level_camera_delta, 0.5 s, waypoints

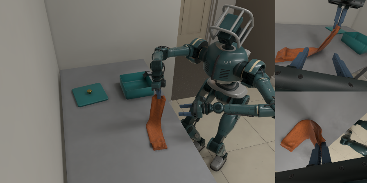R 131 950 1224, 11 99 -4, 35 0 94, 5. L 257 992 1144, -95 25 20, 22 5 97, 65. Base. Camera 1131, 0 60 80, 100 0 0

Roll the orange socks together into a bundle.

R499495501500498499495 L419490547506511515500 B500500500
